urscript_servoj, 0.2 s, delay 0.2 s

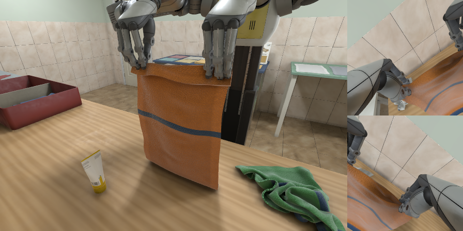R joints 66 45 -59 112 43 -89 75, 690 -111 391, 2 0 -100, 100 -1 2, 2, tips 16 36 135, 26 53 135, 9 56 137, -12 52 132. L joints 105 49 -111 112 55 -56 102, 692 83 390, 2 0 -100, -100 1 -2, 0, tips 17 -39 134, 26 -53 135, 3 -53 135, -11 -51 131. Torso joints 873. Base. Camera 1045 192 473, -77 -45 -45, -50 86 -1
servoj([1.1471, 0.7813, -1.0309, 1.9594, 0.7463, -1.5506, 1.3109]) # right
rq_move(251) # right
set_thumb([0.016, 0.036, 0.135]) # right
set_index([0.026, 0.053, 0.135]) # right
set_middle([0.009, 0.056, 0.137]) # right
set_ring([-0.012, 0.052, 0.132]) # right
servoj([1.8283, 0.8528, -1.9373, 1.9613, 0.9549, -0.9689, 1.7766]) # left
rq_move(255) # left
set_thumb([0.017, -0.039, 0.134]) # left
set_index([0.026, -0.053, 0.135]) # left
set_middle([0.003, -0.053, 0.135]) # left
set_ring([-0.011, -0.051, 0.131]) # left
set_torso([0.873])
set_base([0.000, 0.000, 0.0000])

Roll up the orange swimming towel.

servoj([1.2292, 0.7507, -1.0123, 1.7801, 0.7661, -1.4762, 1.2109]) # right
rq_move(255) # right
set_thumb([0.023, 0.084, 0.110]) # right
set_index([0.018, 0.029, 0.122]) # right
set_middle([0.005, 0.039, 0.128]) # right
servoj([1.8692, 0.8076, -1.9281, 1.7839, 1.0484, -0.9076, 1.6489]) # left
set_thumb([0.022, -0.082, 0.111]) # left
set_index([0.017, -0.028, 0.122]) # left
set_middle([0.005, -0.041, 0.128]) # left
set_ring([-0.011, -0.052, 0.132]) # left
